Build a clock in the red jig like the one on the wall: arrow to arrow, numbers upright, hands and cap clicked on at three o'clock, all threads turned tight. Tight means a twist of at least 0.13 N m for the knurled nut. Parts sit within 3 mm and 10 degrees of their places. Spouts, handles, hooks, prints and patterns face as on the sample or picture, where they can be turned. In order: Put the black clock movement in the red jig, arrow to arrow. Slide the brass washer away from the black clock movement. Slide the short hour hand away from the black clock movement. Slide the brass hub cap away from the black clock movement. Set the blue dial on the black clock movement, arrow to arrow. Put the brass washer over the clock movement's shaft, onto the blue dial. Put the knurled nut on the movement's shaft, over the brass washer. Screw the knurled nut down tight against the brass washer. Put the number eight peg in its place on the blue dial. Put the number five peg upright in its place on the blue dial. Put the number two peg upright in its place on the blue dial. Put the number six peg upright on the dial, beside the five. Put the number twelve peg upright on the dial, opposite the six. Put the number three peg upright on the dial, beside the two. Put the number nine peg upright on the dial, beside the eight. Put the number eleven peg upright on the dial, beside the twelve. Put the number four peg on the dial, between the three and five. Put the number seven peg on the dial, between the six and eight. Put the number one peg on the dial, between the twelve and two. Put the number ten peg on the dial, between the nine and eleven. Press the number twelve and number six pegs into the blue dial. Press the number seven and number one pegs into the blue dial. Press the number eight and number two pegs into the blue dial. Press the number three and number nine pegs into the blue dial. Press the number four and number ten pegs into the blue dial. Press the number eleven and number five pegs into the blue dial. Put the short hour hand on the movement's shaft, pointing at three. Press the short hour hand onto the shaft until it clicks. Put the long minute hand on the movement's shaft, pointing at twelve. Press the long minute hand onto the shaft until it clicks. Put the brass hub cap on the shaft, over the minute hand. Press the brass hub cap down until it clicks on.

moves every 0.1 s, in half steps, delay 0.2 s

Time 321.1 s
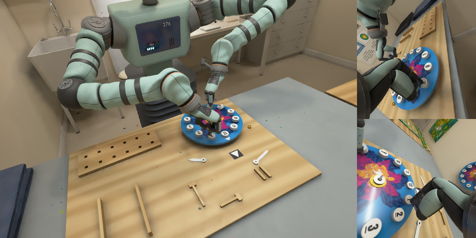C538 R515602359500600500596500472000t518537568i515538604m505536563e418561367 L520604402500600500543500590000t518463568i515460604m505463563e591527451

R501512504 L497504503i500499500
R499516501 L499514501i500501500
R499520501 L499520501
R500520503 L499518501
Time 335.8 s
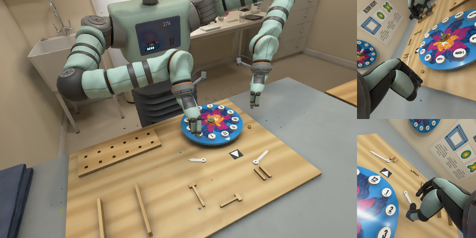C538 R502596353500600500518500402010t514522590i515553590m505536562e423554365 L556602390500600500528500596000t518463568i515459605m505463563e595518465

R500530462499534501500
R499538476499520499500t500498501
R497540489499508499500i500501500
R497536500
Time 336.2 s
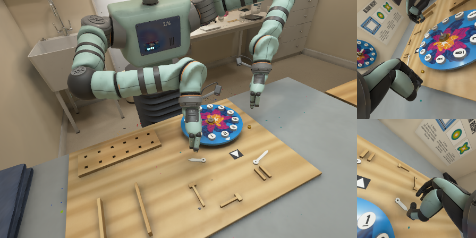C538 R503602343500600500487500401012t514522590i514557592m505536562e430555367 L557602390500600500528500596000t518463568i515459605m505463563e595518465

R497530503
R497526503500500500500
R499518501
R499508501
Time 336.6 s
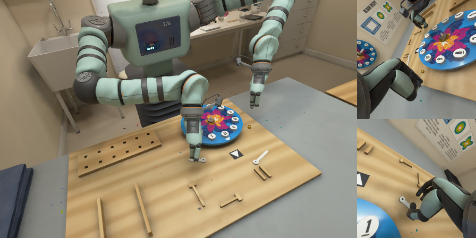C538 R503609342500600500486500401012t514522591i514557592m505536562e431559368 L556602390500600500528500596000t518463568i515459605m505463563e595518465

hold
hold
hold
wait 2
R496496504
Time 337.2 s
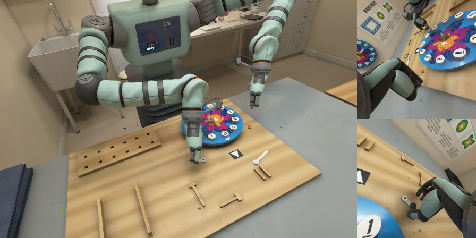C538 R503611342500600500486500401012t514522591i514557592m505536562e431560368 L556602390500600500528500596000t518463568i515459605m505463563e595518465

L496496501
hold
hold
hold
R499510501
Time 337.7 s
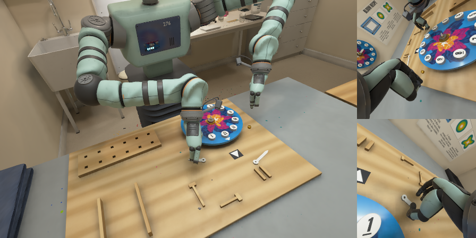C538 R503611343500600500486500401012t514522591i514557592m505536562e431560368 L556602390500600500528500596000t518463568i515459605m505463563e595518465

R499522501500498500500
R499524501
R499518501
R496508501
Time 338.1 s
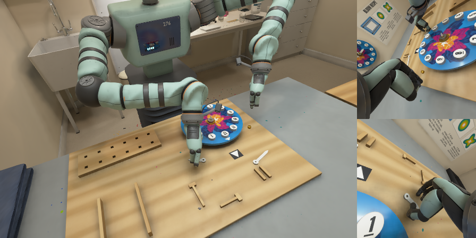C538 R503615343500600500487500401012t514522591i514557592m505536562e431562369 L556602390500600500528500596000t518463568i515459605m505463563e595518465

hold
R499498501
hold
Rt500503500i500497500
Rt500505500i500495500 L499498501
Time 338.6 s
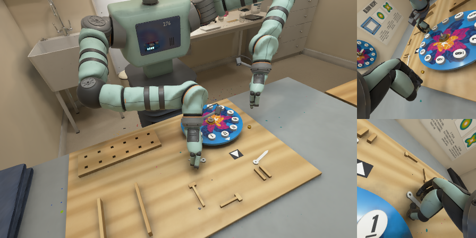C538 R503617343500600500487500401012t514522591i514557591m505536562e431563369 L556602390500600500528500596000t518463568i515459605m505463563e595518465

hold
Ri500495500
Ri500495500
Rt500501500i500495500
Rt500502500i500495500
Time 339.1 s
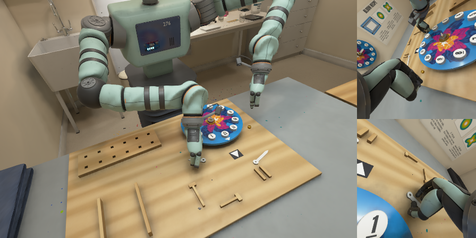C538 R503617343500600500487500401005t514527591i515552592m505536562e431563369 L556602390500600500528500596000t518463568i515459605m505463563e595518465

Rt500502500i500495500
Rt500499500i500499500
Rt501502498i501498498m500500499
Rt501503498i501497498m500500497
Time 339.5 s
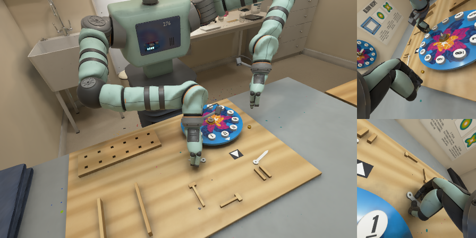C538 R503617343500600500487500401002t514528591i515547592m505536562e431563369 L556602390500600500528500596000t518463568i515459605m505463563e595518465

R499496501
Rt500504499i500496499m500500497
R496494501m500500497
R496490501
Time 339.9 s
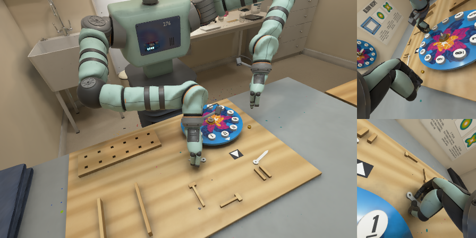C538 R503617343500600500487500401002t515528590i516547592m505536560e431563369 L556602390500600500528500596000t518463568i515459605m505463563e595518465

R499478501i501496498m500500497
R500460503
R500440508500498500500
R504426518500492500500t501505498m500501498
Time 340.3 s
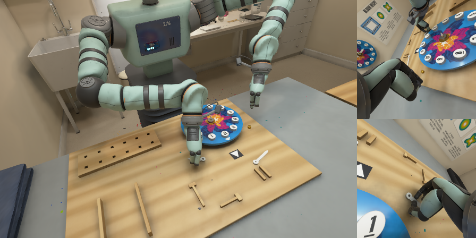C538 R503615342500600500487500401002t514528591i515547592m505536557e431562369 L556602390500600500528500596000t518463568i515459605m505463563e595518465

R513438551500478500500
R523460586500462500500
R531480606500454500500
R532494610500454500500
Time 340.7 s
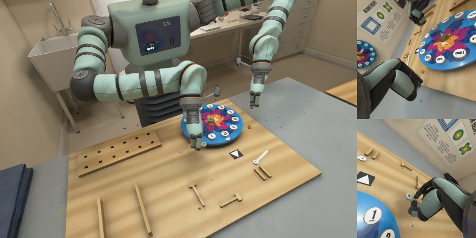C538 R505601350500600500499500400002t515528591i516547592m505537554e430556367 L556602390500600500528500596000t518463568i515459605m505463563e595518465

R528498600500456500500
R523500586503462500500
R514506558503476500500
R508510531500488500500
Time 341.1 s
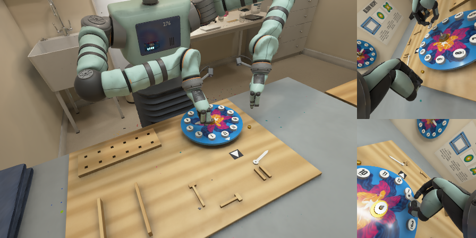C538 R512600372500600499532499405002t515528591i516547592m505537554e434558368 L556602390500600500528500596000t518463568i515459605m505463563e595518465

R501506513
R498500504501498499500
hold
R497498500500500500500
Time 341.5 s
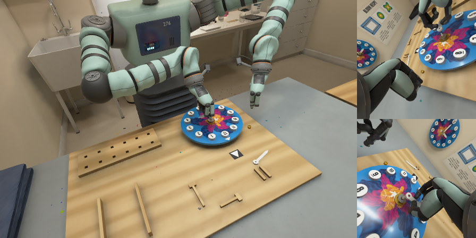C538 R513601378500600499540500408002t515528591i516547592m505537554e436559369 L556602390500600500528500596000t518463568i515459605m505463563e595518465

R497498500500502500500
R499500501500510500500
R499504501500516500500
R499506501
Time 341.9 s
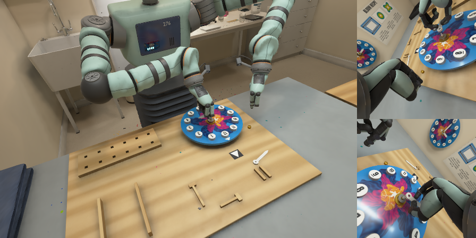C538 R513602378500600500538500407002t515528591i516547592m505537554e436559369 L556602390500600500528500596000t518463568i515459605m505463563e595518465

R499506501500504500500
R499506501
R499506501
R496506501
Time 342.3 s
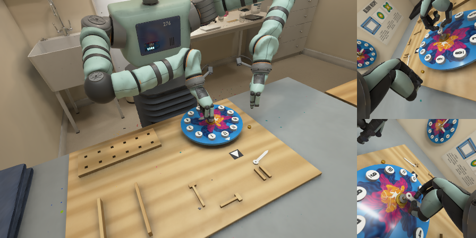C538 R514604378500600500533500406002t515528591i516547592m505537554e437560369 L556602390500600500528500596000t518463568i515459605m505463563e595518465

R496504501
R496502501
R497502500
R499500501
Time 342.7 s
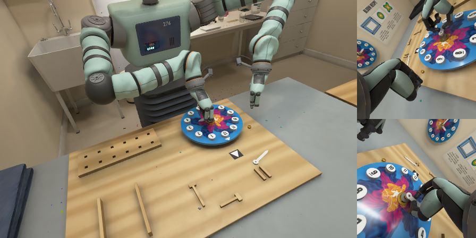C538 R514605378500600500533500406002t515528591i516547592m505537554e437561370 L556602390500600500528500596000t518463568i515459605m505463563e595518465

R500500503
R499500501
hold
hold
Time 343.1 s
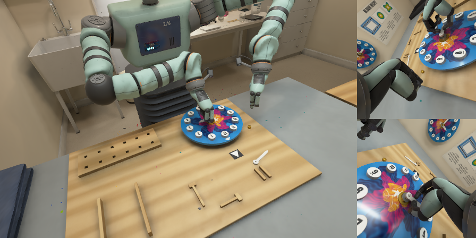C538 R514606378500600500533500406002t515528591i516547592m505537554e437562370 L556602390500600500528500596000t518463568i515459605m505463563e595518465

Rt500503499i500497498
Rt500501499i500499499
Rt500499500i500501500
Rt500499500i500502500
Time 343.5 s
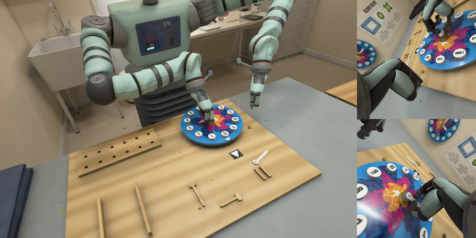C538 R514606378500600500533500406002t515527591i516547592m505537554e437562370 L556602390500600500528500596000t518463568i515459605m505463563e595518465

Rt500498500i500503500
Rt500495500i499508500m500499503
Rt500497500m500499506
Ri499504500m500499506
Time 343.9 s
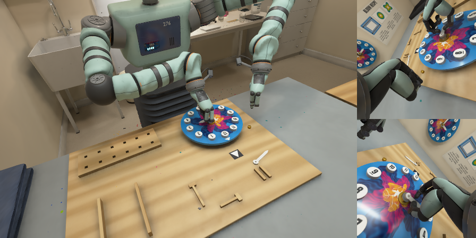C538 R514606378500600500533500406006t514525591i515550592m505537555e437562370 L556602390500600500528500596000t518463568i515459605m505463563e595518465

Rm500500505
hold
hold
R497488503t500505500i501495500m500500501
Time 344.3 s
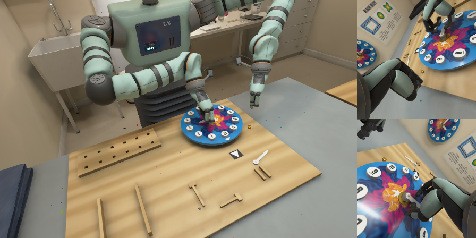C538 R514606378500600500533500406009t514524591i514555592m505536561e437562370 L556602390500600500528500596000t518463568i515459605m505463563e595518465

R499480501
R504480504i500495500
R511486509i500497500
R515494510
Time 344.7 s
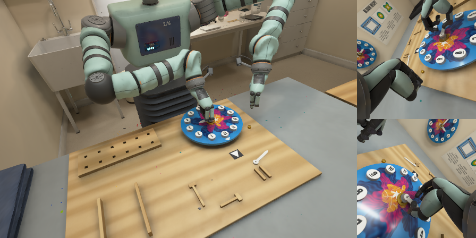C538 R514604378500600500533500406003t514528591i515551592m505536562e437561370 L556602390500600500528500596000t518463568i515459605m505463563e595518465

R515500510t500501500
R507506507t500500499i500497499
R500510503t501506496i502493496m500500498
R497510500t500501499i500498499m500501500
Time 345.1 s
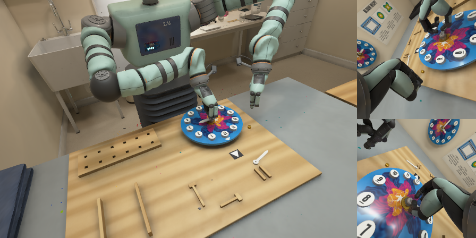C538 R517604380500600500533500406000t515529591i515548592m505536562e442560371 L556602390500600500528500596000t518463568i515459605m505463563e595518465

R496508501t500501501i500502501m500500501
R497512503i499504502
R499516501m500500501
R499520501t500499501
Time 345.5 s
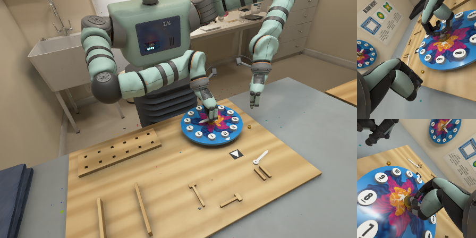C538 R517607380500600500533500406000t515531590i516546591m505536562e441562371 L556602390500600500528500596000t518463568i515459605m505463563e595518465

R497524500i499502502
hold
Rt501503500i500497500m500500498
R497522500t501509497i501493498m500500497
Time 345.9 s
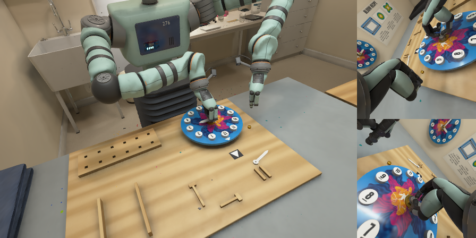C538 R517607381501600499533499406000t515531588i516547589m505537563e441563372 L556602390501600500528500596000t518463568i515459605m505463563e595518465

Rt502515493i502488494
Rt502514494i502489495m500500497
Rt502512496i502490497m500500497 Lt500500507i499493502
Ri501491497 Lt498507524i498477503
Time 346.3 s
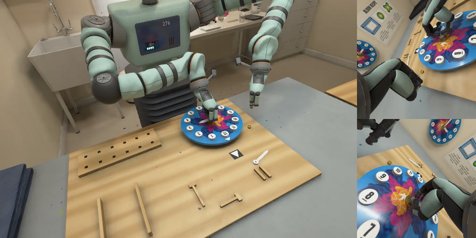C538 R517608381501600500533499406000t514533586i517546587m505537559e441563372 L556602390501600500528500596000t518463568i515459605m505463563e595518465

Rm500500497 Lt496528535i498462501
Ri502490497 Lt495543528i499460497
Rt502513496i501489496m500500497 Lt497539514
Lt499525501
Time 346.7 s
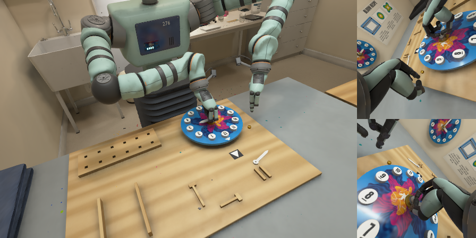C538 R517608380501600499533499406000t515533587i517546588m505537556e441563372 L556602390501600500528500596015t515476597i513434608m505463563e595518465

Rt503514494i502489495m500501498 Lt500511498
hold
Ri502488494 Lt500499500i500501500
R497508500t501507498i501494498 L500494500t500492500i500506500
